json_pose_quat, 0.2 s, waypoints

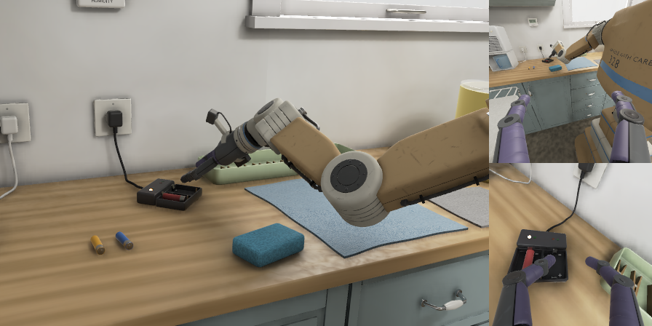R 324 -860 56, 42 -70 -58, -75 -63 21, 48, tips 0 -32 146, 0 32 147. L 313 101 218, -22 -95 -23, -97 23 -1, 126, tips 0 75 146, 0 -74 147. Camera 739 160 411, -44 -85 -29, -89 45 4
{"right": {"position": [0.324, -0.860, 0.056], "rotation": [0.276, 0.826, -0.331, 0.364], "gripper": 0.048, "thumb": [0.000, -0.032, 0.146], "index": [0.000, 0.032, 0.147]}, "left": {"position": [0.313, 0.101, 0.218], "rotation": [0.482, 0.485, -0.618, 0.388], "gripper": 0.126, "thumb": [0.000, 0.075, 0.146], "index": [0.000, -0.074, 0.147]}}

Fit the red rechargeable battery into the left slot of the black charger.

{"right": {"position": [0.320, -0.863, 0.044], "rotation": [0.282, 0.823, -0.329, 0.367], "thumb": [0.000, -0.033, 0.146]}, "left": {"rotation": [0.482, 0.484, -0.618, 0.388]}}
